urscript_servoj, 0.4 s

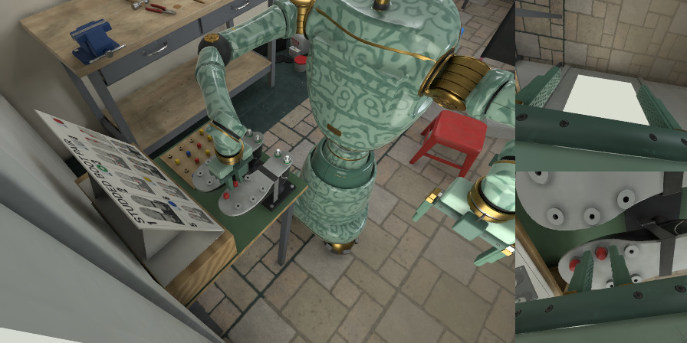R joints 98 14 -90 75 122 -108 4, 556 -46 151, 0 0 -100, -100 -5 0, 24. L joints 151 77 -122 111 153 -129 80, 406 412 307, 0 0 -100, 0 100 0, 110. Torso joints 269. Base. Camera 804 332 830, -38 -43 -82, -73 69 -2
servoj([1.7069, 0.2358, -1.5624, 1.3167, 2.1339, -1.8914, 0.0661]) # right
rq_move(199) # right
servoj([2.6417, 1.3423, -2.1261, 1.9400, 2.6693, -2.2573, 1.3899]) # left
rq_move(0) # left
set_torso([0.269])
set_base([0.000, 0.000, 0.0000])

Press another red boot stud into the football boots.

servoj([1.7444, 0.2438, -1.5588, 1.3275, 2.1809, -1.9211, 0.0835]) # right
set_base([0.000, 0.000, -0.0001])
